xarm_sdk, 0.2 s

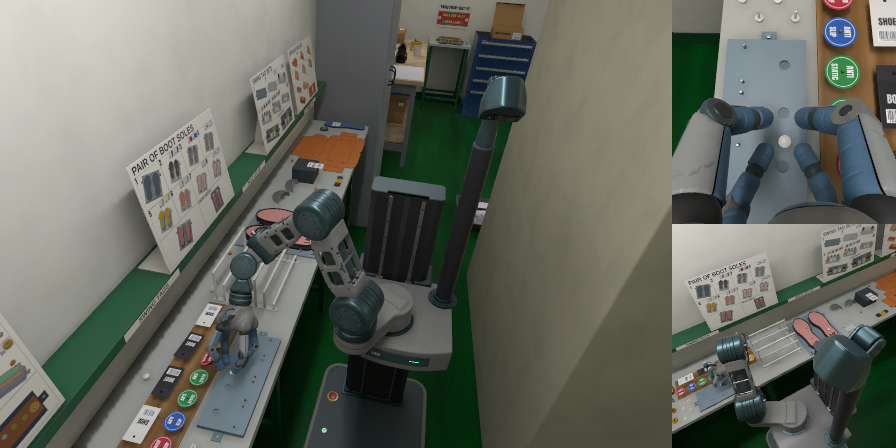R 328 -383 916, 56 2 -83, -56 -72 -40, 38, tips 0 -28 158, 28 0 157, 0 29 157, -29 0 157. Base. Camera 967 -11 1855, -81 -15 -56, -21 98 5
arm.set_servo_cartesian([327.9, -383.0, 916.3, -154.3, -23.3, -48.6])
arm.set_gripper_position(203)
arm.move_thumb(0.0, -28.5, 157.5)
arm.move_index(28.3, 0.0, 157.0)
arm.move_middle(0.0, 28.9, 157.4)
arm.move_ring(-28.8, 0.0, 157.4)
base.move(0.0, 0.0, 0.0)

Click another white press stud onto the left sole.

arm.set_servo_cartesian([328.1, -383.6, 914.8, -166.7, -13.0, -44.7])
arm.set_gripper_position(204)
arm.move_thumb(0.0, -28.0, 157.5)
arm.move_index(27.8, 0.0, 157.8)
arm.move_middle(0.0, 28.6, 157.3)
arm.move_ring(-29.3, 0.0, 158.2)
base.move(0.1, 0.0, 0.0)
